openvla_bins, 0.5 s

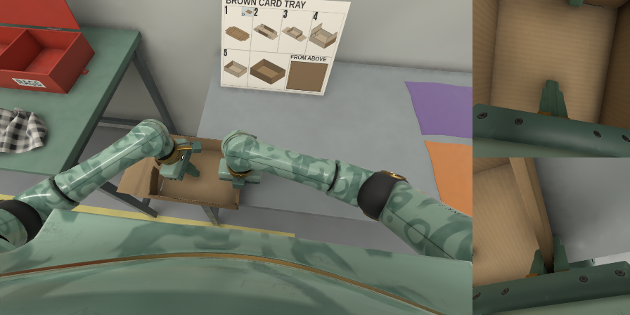R 12 82 633, 1 47 88, 99 11 -7, 9. L -132 50 651, 36 47 81, -21 88 -42, 0. Base. Head 7 63. Camera 1400, 0 -45 -89

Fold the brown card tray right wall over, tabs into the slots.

130 131 133 126 132 125 15 128 128 128 128 128 128 0 128 128 128 128 128
